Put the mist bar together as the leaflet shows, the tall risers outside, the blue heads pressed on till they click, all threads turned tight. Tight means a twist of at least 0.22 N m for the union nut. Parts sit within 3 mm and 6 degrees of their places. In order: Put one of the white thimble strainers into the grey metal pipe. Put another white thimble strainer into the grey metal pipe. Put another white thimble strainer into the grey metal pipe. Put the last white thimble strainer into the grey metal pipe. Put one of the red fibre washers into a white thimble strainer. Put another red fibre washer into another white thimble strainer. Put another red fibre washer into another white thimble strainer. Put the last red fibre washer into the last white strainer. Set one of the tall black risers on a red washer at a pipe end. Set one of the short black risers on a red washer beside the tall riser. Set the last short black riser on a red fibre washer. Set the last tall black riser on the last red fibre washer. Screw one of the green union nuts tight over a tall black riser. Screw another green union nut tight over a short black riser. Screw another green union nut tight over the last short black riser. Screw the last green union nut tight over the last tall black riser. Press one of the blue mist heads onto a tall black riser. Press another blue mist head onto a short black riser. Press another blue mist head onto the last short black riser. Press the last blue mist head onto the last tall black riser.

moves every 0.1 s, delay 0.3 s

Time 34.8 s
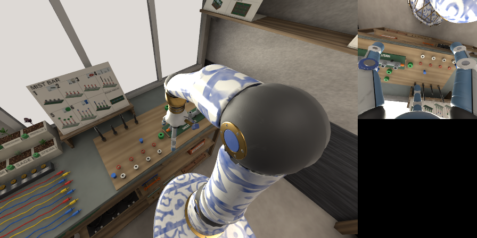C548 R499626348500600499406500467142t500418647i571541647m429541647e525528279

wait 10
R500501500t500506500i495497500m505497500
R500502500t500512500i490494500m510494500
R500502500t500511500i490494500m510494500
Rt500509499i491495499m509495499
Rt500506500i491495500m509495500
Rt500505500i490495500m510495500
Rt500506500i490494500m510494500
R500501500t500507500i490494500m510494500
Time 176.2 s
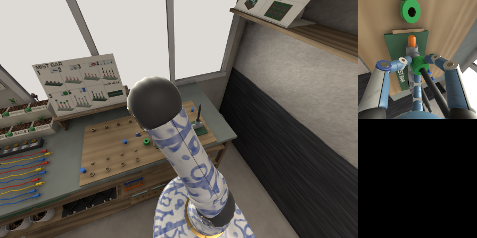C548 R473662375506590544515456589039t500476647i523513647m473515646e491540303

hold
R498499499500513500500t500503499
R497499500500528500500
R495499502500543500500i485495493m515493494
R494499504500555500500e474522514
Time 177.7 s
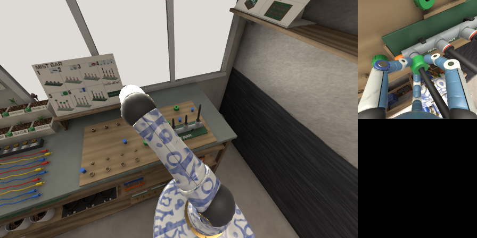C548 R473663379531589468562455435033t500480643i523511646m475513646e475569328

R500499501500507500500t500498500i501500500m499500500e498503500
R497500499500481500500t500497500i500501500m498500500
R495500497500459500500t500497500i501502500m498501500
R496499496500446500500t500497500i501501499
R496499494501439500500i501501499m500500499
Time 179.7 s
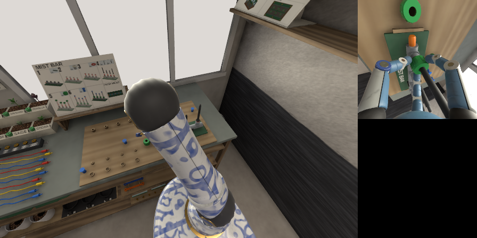C548 R474662375506590544514456589037t500477645i524514647m475513647e490541302

R499500499500503500500t500503499
R498500499500513500500
R497500500500526500500
R495500502500543500500e478515505
R494499504500555500500
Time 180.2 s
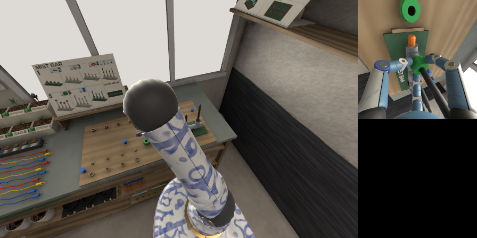C548 R473662375509590543520456587033t500480643i524512646m476513646e488542302

R494500505500561500500i484495494
R494500506500563500500m516493493
R496500506500563500500t500505498
R497500507500563500500
R499500507501562500500
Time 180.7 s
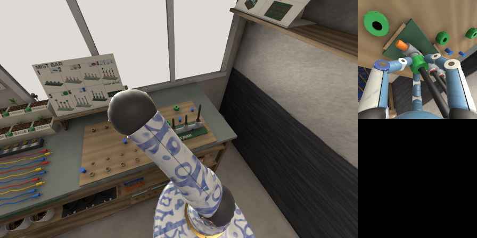C548 R472662377540590518582456536033t500479644i524511646m476512646e475554309

R501500507500562500500
R502500506500562500500
R503500506500561500500t500503499i487496495m512494495
R503500504500550500500t500501500i496499499m504498499
R502500503500535501500t500499500i501500500m499500500
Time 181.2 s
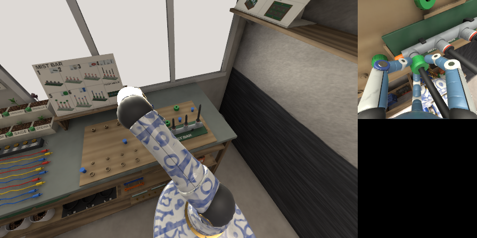C548 R473663379531590469562456436033t500480643i524512646m476512646e473570326

R500499501499509501500t500498500i501500500m499500500
R497499499499483500500t500497500i501501500m499500500
R495500496500460499500t500497500i502501499m499501499
R494500495501446500500t500496501i503502500m498502500
R495499494500440500500t500497500
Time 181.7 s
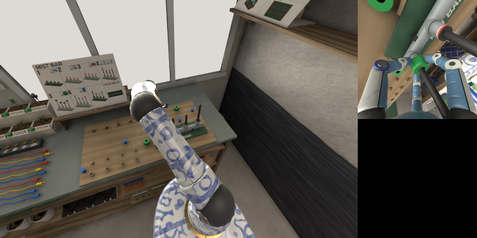C548 R473663379521590461543455422037t500478644i526513646m473513647e476572331

R496499493500438499500t500496501
R498499492501438499500t500495502i501501500m499501500e502467464
R500499491501439500500t500495502i500501500m500501500
R502499492500439500500t500496502i500501500m500501500
R503499492500438500500t500497501m500501500
